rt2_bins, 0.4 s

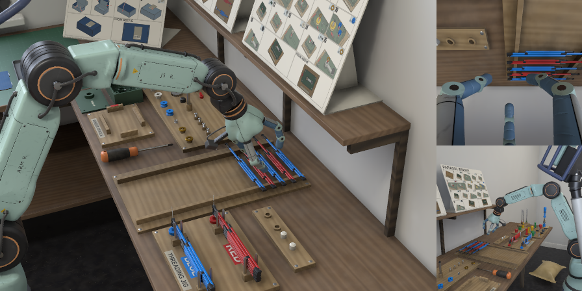R 610 22 118, 46 0 -89, 44 87 23, 66, tips 0 -41 147, 35 20 147, -36 21 146. Base. Camera 73 -1149 952, 29 80 -53, 93 -36 -4

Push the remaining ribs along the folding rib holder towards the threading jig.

0 188 169 124 126 104 130 135 128 128 128 128 128 128 128 128 128 128 128 128
